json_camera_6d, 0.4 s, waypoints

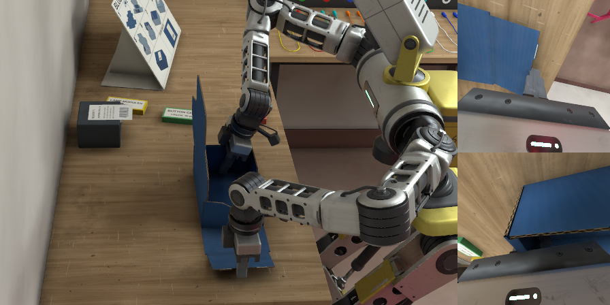R -14 33 1845, -37 71 60, 11 67 -73, 18. L 27 247 1516, -5 83 56, 13 56 -82, 0. Base. Camera 1093, 5 -82 -57
{"right": {"position": [-0.014, 0.033, 1.845], "rotation": [0.923, 0.202, 0.327, 0.114, 0.670, -0.734], "gripper": 0.018}, "left": {"position": [0.027, 0.247, 1.516], "rotation": [0.990, -0.029, 0.136, 0.128, 0.561, -0.818], "gripper": 0.000}, "base": [0.000, 0.000, 0.000]}

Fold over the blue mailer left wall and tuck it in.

{"right": {"position": [-0.015, 0.042, 1.850], "rotation": [0.917, 0.207, 0.341, 0.111, 0.688, -0.717], "gripper": 0.015}, "left": {"position": [0.022, 0.200, 1.534], "rotation": [0.990, -0.028, 0.138, 0.116, 0.718, -0.687], "gripper": 0.000}, "base": [0.000, 0.000, 0.000]}
